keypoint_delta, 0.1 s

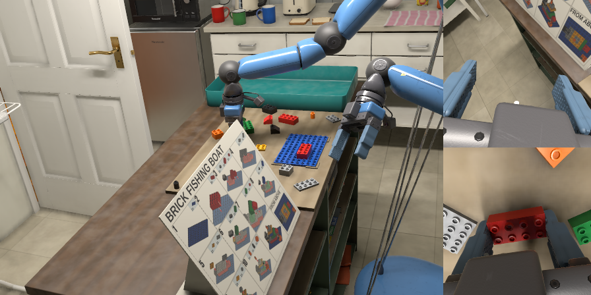R -33 758 1515, 0 100 0, 20 0 98, 63. L 231 603 1058, -50 63 -60, -42 44 80, 94. Base. Camera 1657, -5 46 88, 99 11 0

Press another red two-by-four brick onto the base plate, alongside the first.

R520480486500501509499501490 L500500500 B500500500
